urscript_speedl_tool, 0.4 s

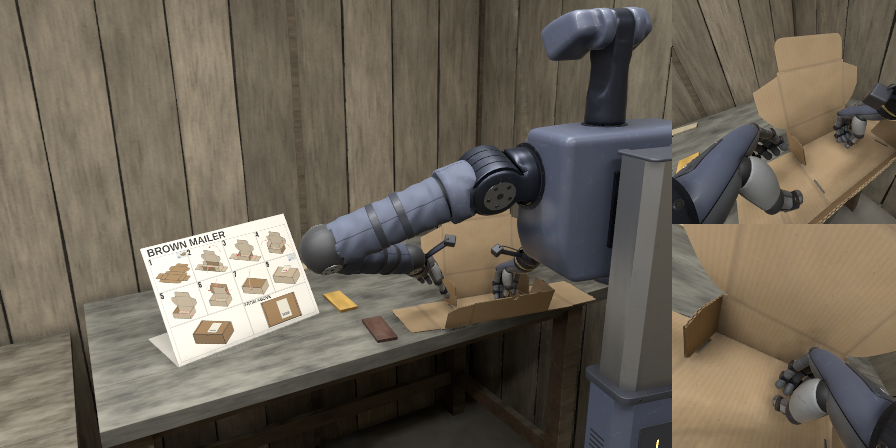R 436 704 1508, -16 99 -1, -15 -2 99, 7, tips 15 35 124, 21 59 126, 4 56 124, -12 58 121, -28 61 109. L 251 613 1404, 51 83 23, 9 22 -97, 60, tips 15 -9 125, 21 -84 125, 4 -84 125, -13 -85 122, -28 -87 109. Base. Camera 1522, -1 30 96, 100 4 0

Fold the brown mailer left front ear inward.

speedl(in_tool([0.000, 0.000, 0.000, 0.00, 0.00, 0.00]), a=5) # right
rq_move(208) # right
set_thumb([0.000, 0.000, 0.000]) # right
set_index([0.000, 0.000, 0.000]) # right
set_middle([-0.001, 0.009, 0.002]) # right
set_ring([0.003, 0.003, 0.002]) # right
set_little([0.000, 0.000, 0.000]) # right
speedl(in_tool([-0.041, 0.092, -0.013, 0.19, 0.20, -0.65]), a=5) # left
rq_move(97) # left
set_thumb([0.000, 0.000, 0.000]) # left
set_index([0.000, 0.000, 0.000]) # left
set_middle([0.000, 0.000, 0.000]) # left
set_ring([0.000, 0.000, 0.000]) # left
set_little([0.000, 0.000, 0.000]) # left
set_base([0.000, 0.000, 0.000])
